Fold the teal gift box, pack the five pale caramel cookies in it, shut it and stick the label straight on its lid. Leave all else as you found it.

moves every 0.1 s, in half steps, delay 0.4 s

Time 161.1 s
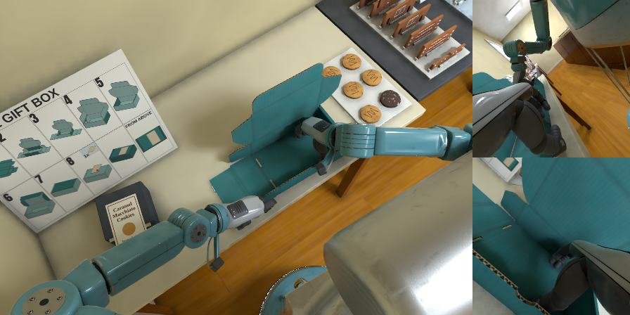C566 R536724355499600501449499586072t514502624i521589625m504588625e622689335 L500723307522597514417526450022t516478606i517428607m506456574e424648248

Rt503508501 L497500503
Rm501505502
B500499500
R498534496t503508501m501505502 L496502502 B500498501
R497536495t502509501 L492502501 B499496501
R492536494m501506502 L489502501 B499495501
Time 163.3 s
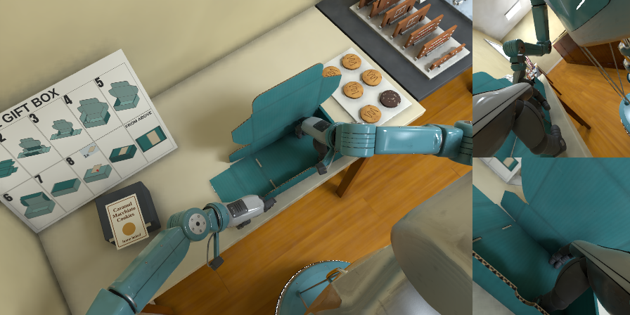C566 R536724355499600500449499586070t514502624i521587625m504588624e621693340 L500723308522597513417526450022t516478606i517428607m506456574e439652235

R491534492t501503500 L481502498 B498491502
R492534494 L486502501e498492499 B498492502
R497534495m501501501 L489500501 B499494501
R498534496 L492500501 B500496500
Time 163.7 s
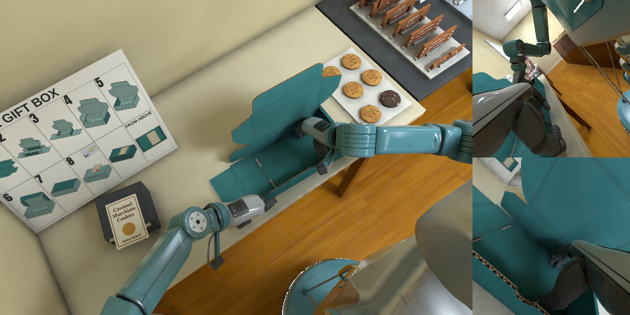C566 R536724355498600500449499586070t515503624i521587626m504588625e621694342 L501723308522597514417526451022t516478606i517428607m506456574e445652233

L494502501
Ri500501500
hold
L497502503
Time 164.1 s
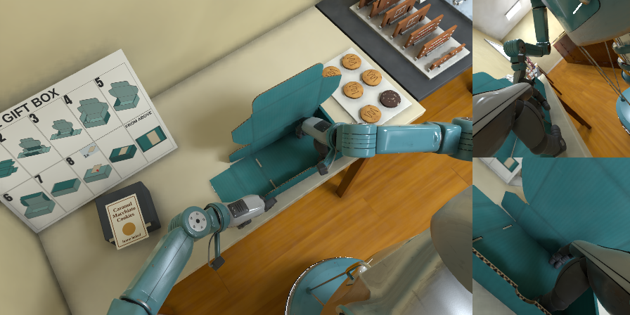C566 R536724355498600500448499586071t515503624i521588626m504589625e621694343 L501723308522597514417526450022t516478606i517428607m506456574e448651232

hold
hold
R500512500
R500522497 L496504505
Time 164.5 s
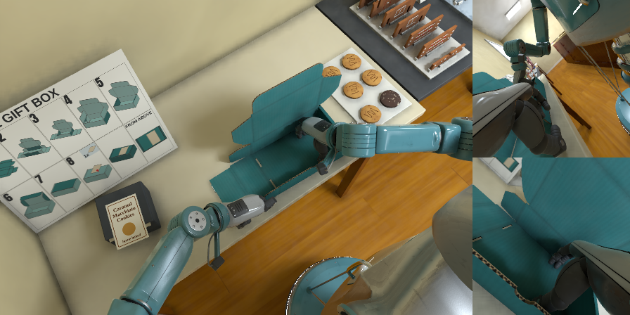C566 R536724355498600501448499586071t515502624i521587626m504588625e621694343 L500723308522597514417526450022t516478606i517428607m506456574e449651232

R500528497498502499500 L483512517
R504532495 L472520534
R503534497 L471516554m500501500
L479508566
L502504569
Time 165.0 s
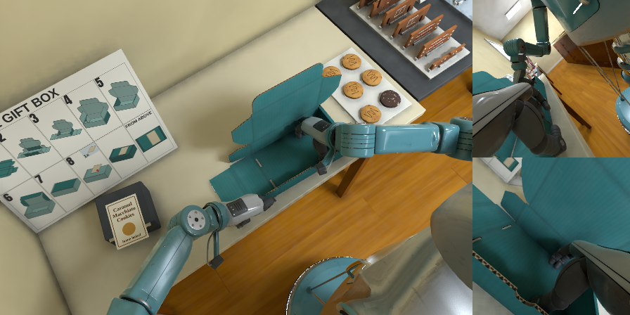C566 R536724355499600501449499586069t515503624i521587626m504588625e620694343 L500724309522597513417526450022t516478606i517428607m506456574e449651232

L525502564e510506563
L543502551500502500500e510500557
L556502536
L553502520500510500500i500499501
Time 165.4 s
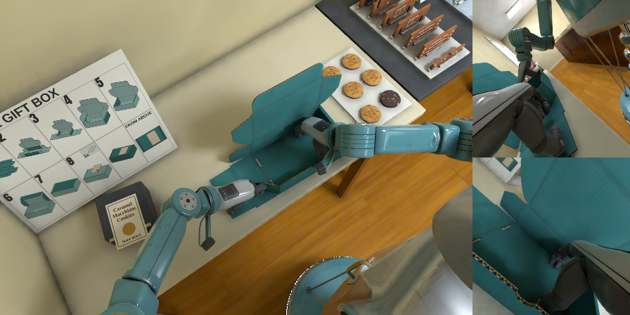C566 R536724355499600501449499586069t514503624i521587626m504588625e620694342 L495726320522597514417526450021t516478606i517428607m506457574e450655240

L545500508500518500500
L535502498500518500500
L528502492499514502500
L514502493
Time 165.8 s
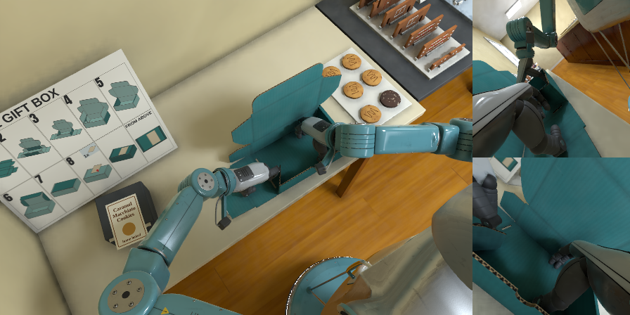C566 R536724355499600501449499586069t514503624i521587626m504588625e620695342 L506726329523596513416526452021t516478606i517428607m506457574e452656252

L500502500
L485502506500490500500
L470502509501480498500i500500499
L451502503500482500500
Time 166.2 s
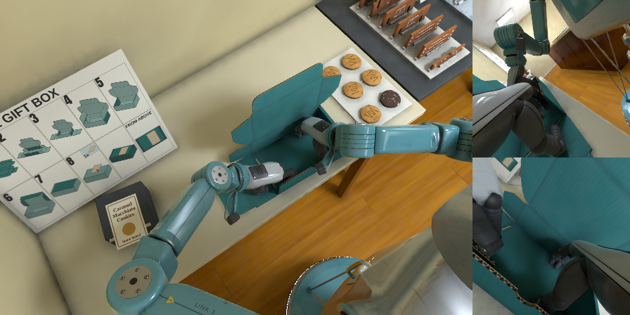C566 R536724355499600501449499586069t514503624i521587626m504588625e620695342 L513726328523597510411526462022t516478606i517427608m506457574e454657257

L436502499500486500500e490494468
L427498497504482495500e490496458
L423494496505476491500
L422492498506472489500
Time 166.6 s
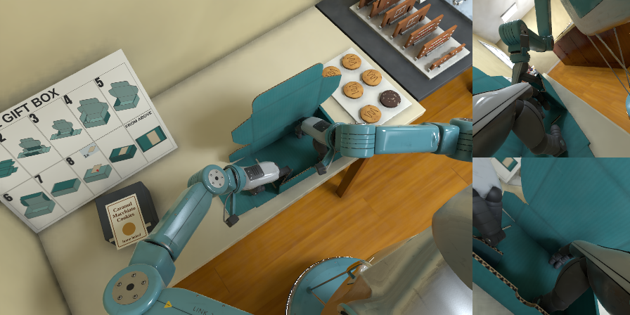C566 R536724355499600501449499586069t514503624i521587626m504588625e620695342 L509726329523597512415526454022t516478606i517427608m506457574e453657255

L423492502509470489500
L420498512512470489500
L416504524512472489500e509534476
L429508540506480492500e513538506
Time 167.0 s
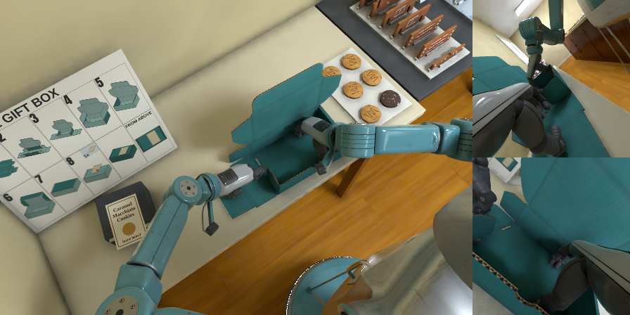C566 R536724355499600501449499586069t514503624i521587626m504588625e620694342 L495725328524596517422529445022t516478606i517427607m506457574e451657246

L446508554503490497500
L465506562501496498500
L482504560e520522555
L506504546
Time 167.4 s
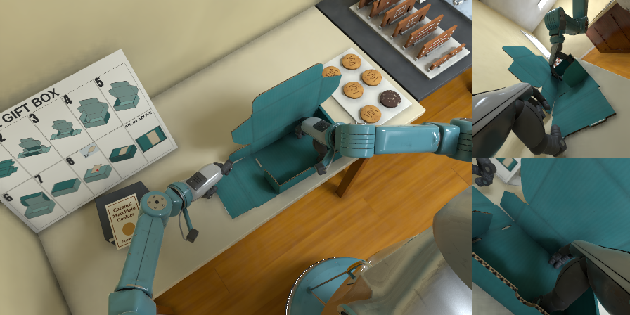C566 R536724355499600501449499586069t514503624i521587626m504588625e620694342 L476724332527591531440541431022t516478606i517427607m506457574e452661238

L527504533
L538502526
L543502520500502500500
L535502498500508500500
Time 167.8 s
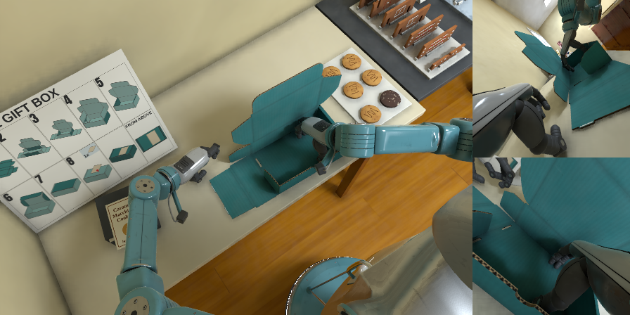C566 R536724355499600501449499586069t514503624i521587626m504588625e620694342 L470724343527590533443543430022t516478606i517427607m506457574e455667248

L525502476502514501500
L511504470503522503500
L506506477503526505500
L502508481506530508500e501496511
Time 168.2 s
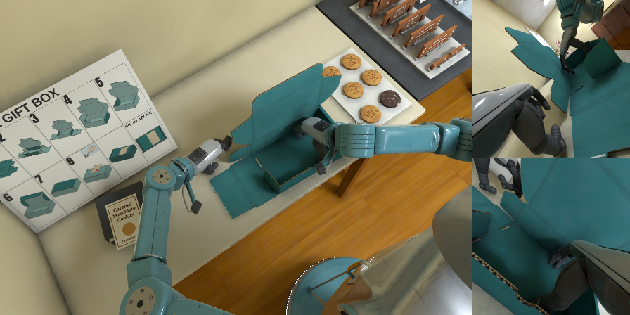C566 R536724355499600501449499586069t514503624i521587626m504588625e620694342 L479725348527591532442542431022t516478606i517427607m506457574e457668252

L501508483510532510500
L514510480510524516500t501501501i500501501
L531510479512514523500
L547510487514504530500
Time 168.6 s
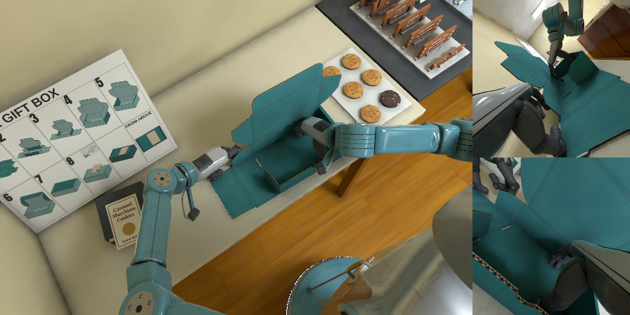C566 R536724355499600501449499586069t514503624i521587626m504588625e620694342 L482725342529591530430542443022t516478606i517427607m506457574e457669250

L557508503516496531500
L560504521515486523500
L556502536514480511500e496484520
L543502543513476500500e499482530
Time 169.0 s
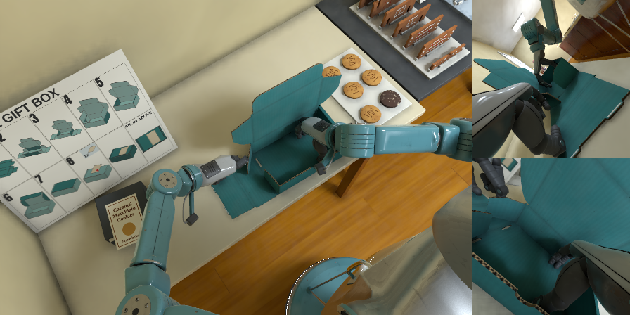C566 R536724355499600501449499586069t514503624i521587626m504588625e620694342 L486726338520592534416534458022t516479607i517428608m506457574e456667249

L527500543511474493500i500499499e501480537
L512502539506480492500e503484534
L505502532502488494500e504490529
L498504522t500500499m500499500e504496517
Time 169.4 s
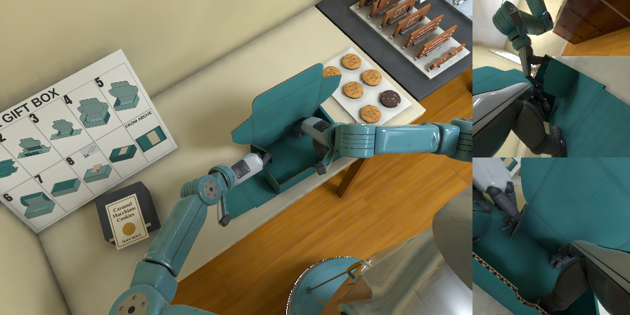C566 R536724355499600501449499586069t514503624i521587626m504588625e620694342 L498727343503589545417527451022t517479607i517429608m506457574e454664248

L497504510e503504503
L494504492499506502500t500499499e500516482
L489502475495514506500m500499502e498522467
L481500463488520505500e495514465
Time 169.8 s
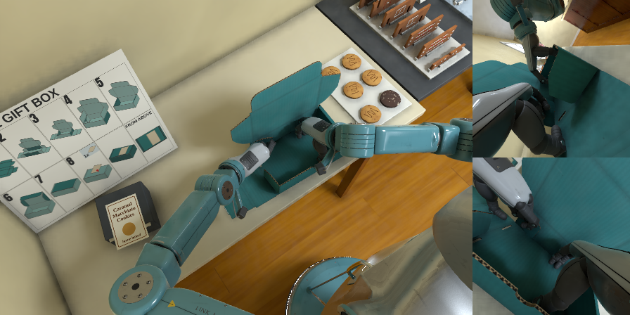C566 R536724355499600501449499586069t514503624i521588626m504588625e620694342 L500726349500587549425532443022t517479607i517427607m506457574e455660255

L473498457482522503500t500500501e493498474
L465496458474520500500t500501501
L458492460470514499500m500500499
L455486460467508496500
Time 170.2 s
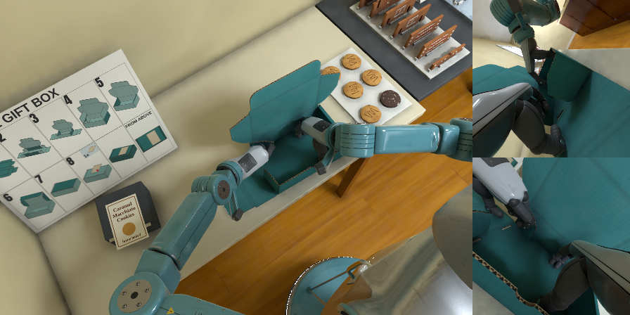C566 R536724355499600501449499586069t514503624i521588626m504588625e620694342 L499726346501589547420529447022t517478606i517427607m506456575e454662252

L450484457467502493500
L448488457468498492500
L446498458471498494500
L455512470483500496500
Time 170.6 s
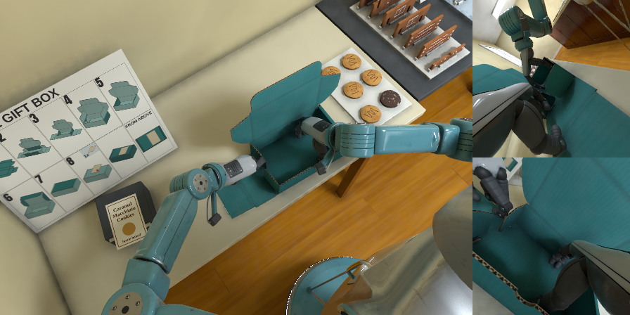C566 R536724355498600500449499586069t514503624i521588626m504588625e620694342 L492725336506596529414519453022t517479607i517427607m506456575e453660248

L467524480e499500494
L482520490497500500500
L493508499
L497504503
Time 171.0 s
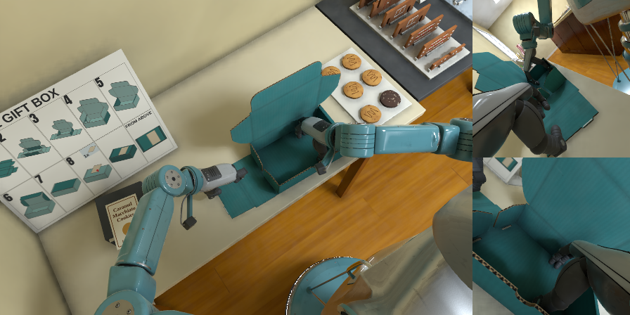C566 R536724355499600501449499586069t514503624i521588626m504588625e620694342 L481723325510599508415513449022t517479607i517427607m506456574e451656246

hold
L497504503
L501514506
L502524507
L502524507
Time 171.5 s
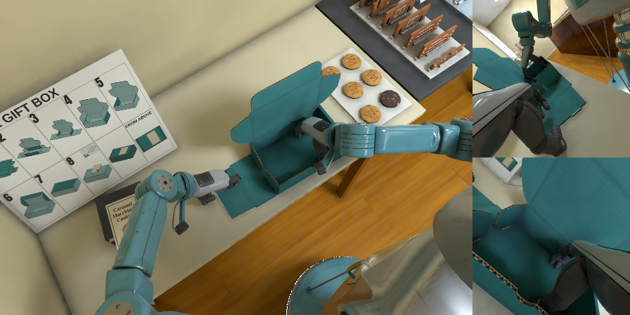C566 R536724355498600500449499586069t514503624i521588626m504588625e620694342 L478726323510599506415512449022t517479607i517427607m506456574e451656245

L502518504
L506510505
L511508509
L515508510
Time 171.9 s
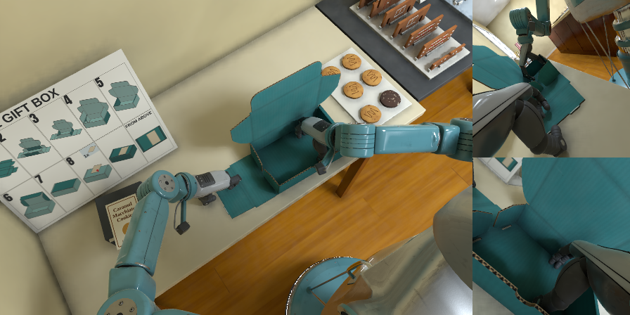C566 R536724355499600500449499586069t514503624i521588626m504588625e620694342 L478729324510599506415512449022t517479607i517427607m506456574e452657246

L515506510501502496500
L514492509507502485500
L511478506514502473500t500498500
L512466507520502467500
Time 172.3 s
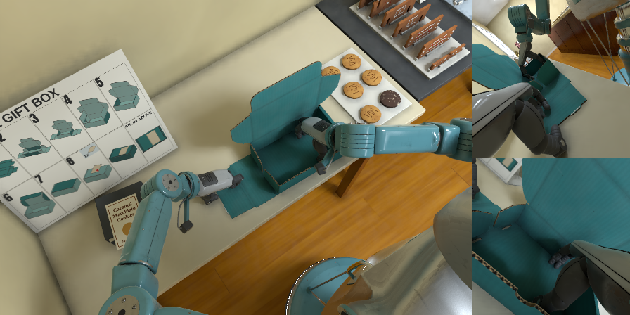C566 R536724355499600500449499586069t514504624i521588626m504588625e620694342 L480729325510599506415512449022t517479606i517427607m506456574e452658247

L518458510521500465500t500495498
L527456517521500465500t500493497
L535458521517502470500
L525472513502502491500t500492498
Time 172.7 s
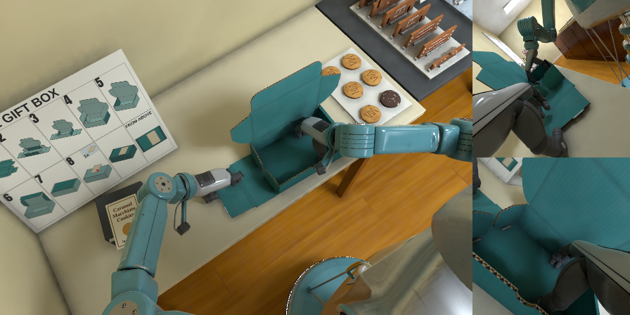C566 R536724355499600501449499586069t514503624i520587625m504588625e620694342 L481726326522597513417526451026t517483608i517427607m506456574e452660246

L506492502487502515500
L476526488483502527500
L458556478482500532500t500501501
L469566485482500532500t500503501
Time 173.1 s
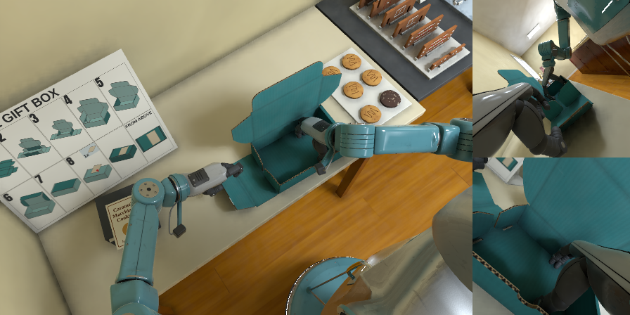C566 R536724355499600501449499586070t512503624i520588625m504588625e620694342 L485715328541588525424548455024t516480606i517427607m506456574e453664242

L485556496483500530500
L496532502489500520500
L497512503
hold
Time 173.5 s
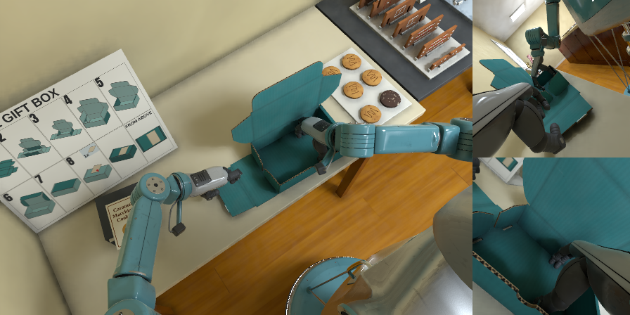C566 R536724355499600501449499586070t513503624i521588625m504588625e620694342 L479723324521597513417525451020t516476606i517427607m506456574e452660243

hold
L499502502
hold
L505504507
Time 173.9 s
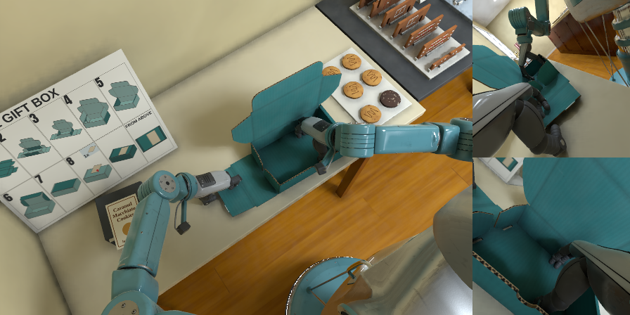C566 R536724355499600501449499586070t513503624i521588625m504588625e620694342 L478729324510599507414512450022t516478606i517427607m506456574e452660246

L517506514
L526508519
L530506520498500499500
L529496519i500500501
L515480513
L512460510
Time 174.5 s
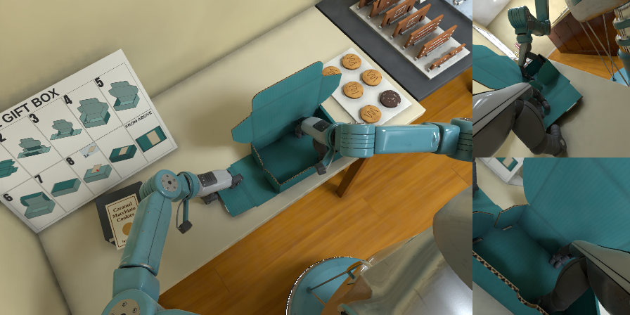C566 R536724355499600501449499586070t513503624i521588625m504588625e620694342 L480729325510599507414512450022t516478606i517427607m506456574e453660247

L515448513
L524444518
L532442521e494470516
L541444529
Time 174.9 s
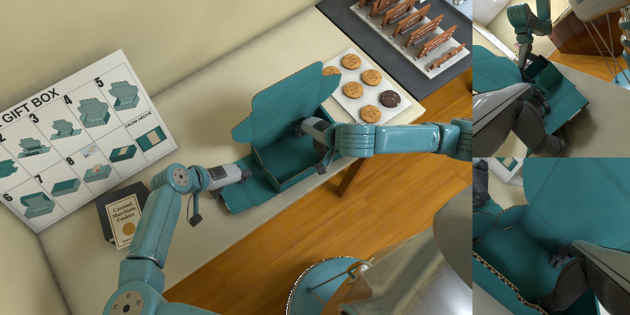C566 R536724355499600501449499586070t513503624i521588625m504588625e620694342 L485727328511599506414512450022t517479606i517428607m506456574e453660249

L550450534
L556460536
L558470537
L558480537
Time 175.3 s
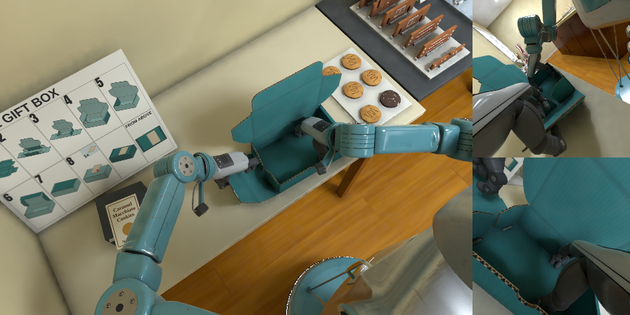C566 R536724355499600501449499586070t513503624i521588625m504588625e620694342 L490715331510599506414512450022t516479606i517428608m506456574e452655251

L553490536e516490544
L544494531
L532494524
L526500519
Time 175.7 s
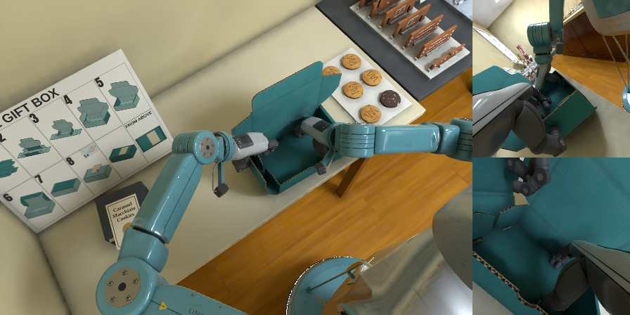C566 R536724355499600501449499586070t513503624i521588625m504588625e620694342 L502705338511599506414512450022t516479606i517428608m506456574e453652259

L524510518
L523518516
L519522515
L514518511
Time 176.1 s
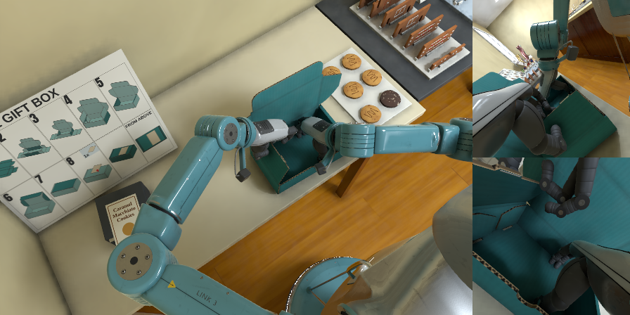C566 R536724355499600501449499586070t513503624i521588625m504588625e620694342 L512703344510599506414512450022t517479606i517428608m506456574e457650267

L506510508
Lt500500501
hold
hold
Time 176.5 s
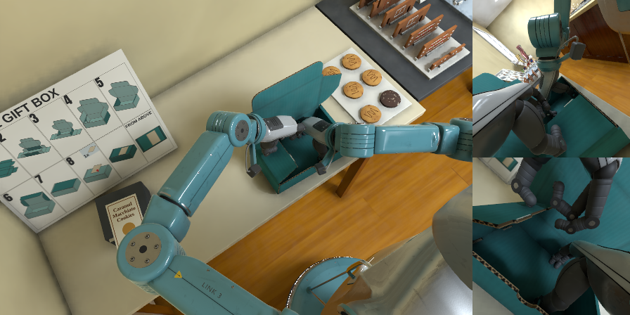C566 R536724355499600501449499586070t513503624i521588625m504588625e620694342 L518706347511599506414512450022t517479606i517428608m506456574e459652272

L475494490504500495500t501495500i501505500
L452484476506500489500
L443482471506500487500i500505500
L445482473506500487500t500502500i499500500e476502444
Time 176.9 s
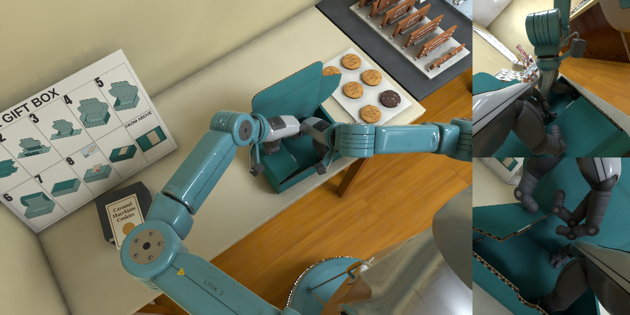C566 R536724355499600501449499586070t513503624i521588625m504588625e620694342 L519707348511599506414512450022t517479606i517428608m506456574e460652272

L451482475509498486500t499499499i500503499m500500499
L454484477510496485500t500498499m500500498
L455486479508494484500t500497499i501504499m500500497
L454488477508492484500t501496499i501504499m500500497
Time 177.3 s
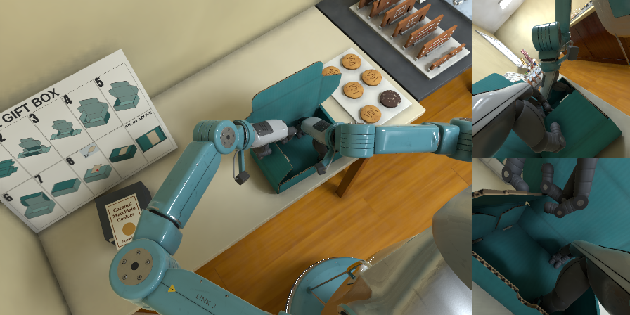C566 R536724355499600501449499586070t513503624i521588625m504588625e620694342 L513704344515598509415518450016t517475606i518432608m506456574e456653264

L437498469511488480500t500499501i499498501m500500502
L421512461514484480500t500500501i499497501
L419538459514482480500m500500502e500522425
L433562465514482480500m500500501e509530442
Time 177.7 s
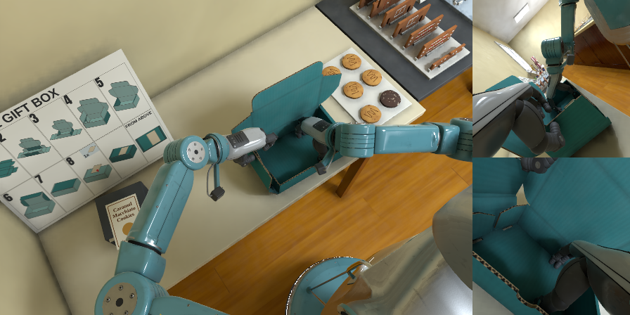C566 R536724355499600501449499586070t513503624i521588625m504588625e620694342 L502699338527595517420532450013t517473606i518435607m506456572e452655252

L457574480514486483500e518546466
L485572496513492487500e526560488
L523546516510504488500e529564516
L553516533509516489500e525552542
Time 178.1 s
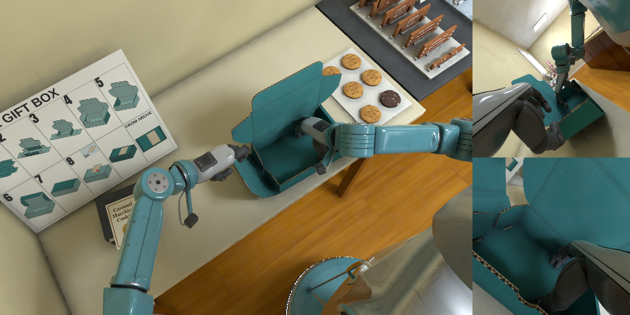C566 R536724355499600501449499586070t513503624i521588625m504588625e620694342 L487701330537588530431548445012t517472606i517434607m506456573e451659236

L569502542506524492500e523536560
L574500543505526494500e522524567
L566502539501520496500
L554504535498512499500
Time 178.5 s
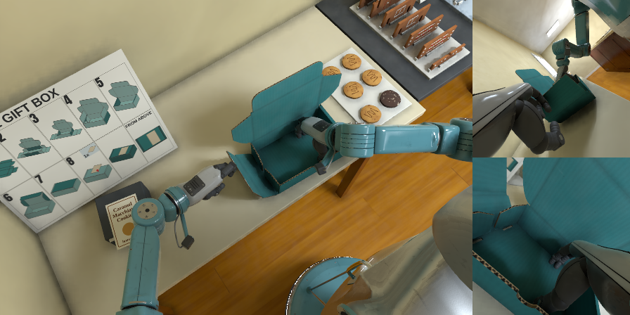C566 R536724355499600501449499586070t513503624i521588625m504588625e620694342 L484714329545580540440561447013t517472606i517434607m506456574e456671233

L541506526496506505500
L530506520495502509500
L523508513494500511500i499496503
L517512511494500511500i498494505
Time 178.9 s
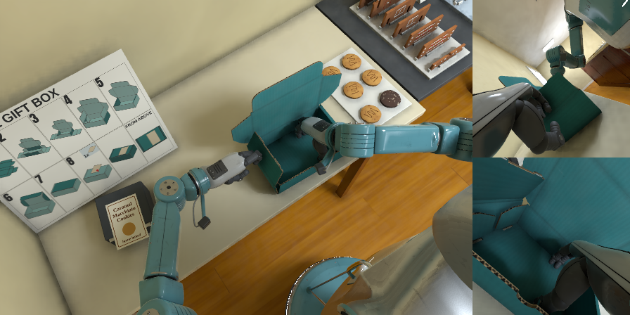C566 R536724355499600501449499586070t513503624i521588625m504588625e620694342 L500714337556575535436566460013t517472606i517434607m506456574e461677246

Li498493505
Li499495504
hold
hold
